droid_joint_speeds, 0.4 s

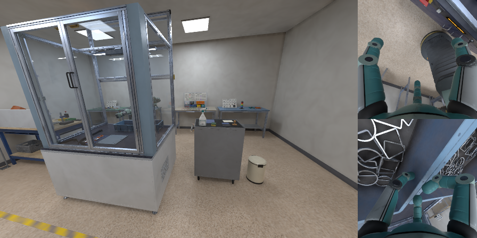R joints 78 65 -63 96 -123 96 154, 552 -388 111, 40 21 -89, 80 40 45, 19, tips 0 -15 152, 16 9 109, -16 10 108. L joints 120 25 -94 89 -106 123 -68, 473 106 261, 0 0 -100, 0 -100 0, 142, tips 0 82 147, 71 -41 147, -71 -41 147. Torso joints 261. Base. Camera 2404 -1528 710, -60 76 -26, 79 62 -3

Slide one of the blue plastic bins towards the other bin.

[0.07, -0.24, -0.04, -0.27, -0.07, 0.02, -0.05, 0.86, 0.000, 0.017, -0.011, 0.000, 0.000, 0.000, 0.000, 0.000, 0.000, 0.01, 0.00, 0.01, 0.02, 0.00, 0.00, 0.02, 0.00, 0.000, 0.000, 0.000, 0.000, 0.000, 0.000, 0.000, 0.000, 0.000, 0.000, 0.001, 0.000, 0.006]
